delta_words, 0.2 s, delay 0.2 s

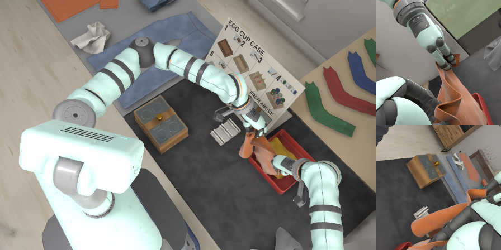R 280 966 309, 12 99 9, -71 2 71, 0, tips 11 34 106, 17 40 105, 3 42 106. L 201 935 422, 3 100 -2, -87 3 48, 0, tips 13 -37 102, 19 -49 105, 4 -50 105. Base. Camera 1228, 0 90 43, 100 0 0

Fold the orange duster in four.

R right 7 up 18 near 4 tipnear 3 ccw 5 tipleft 6 open 1t504523491i500488495m501492496 L right 4 down 4 near 4 cw 2 close 1t501489496i499508497m500504499 B500500500
